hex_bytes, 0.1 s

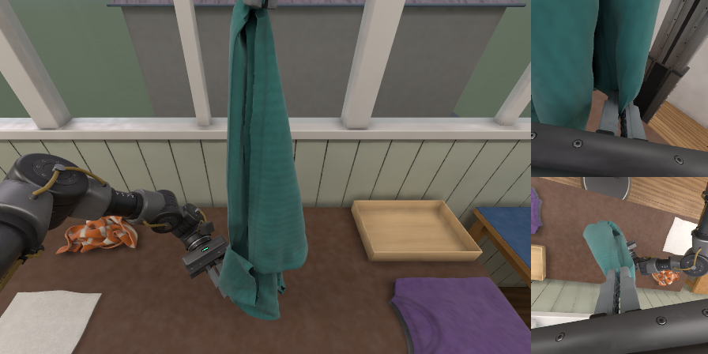R -4 15 273, -14 99 -7, -89 -16 -42, 4. L -90 578 272, 59 31 -75, -79 0 -62, 5. Base. Head 0 40. Camera 827, 0 64 77, 100 0 0

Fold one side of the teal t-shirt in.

800800800800800800FFF800800800800800800FFF800800800800800
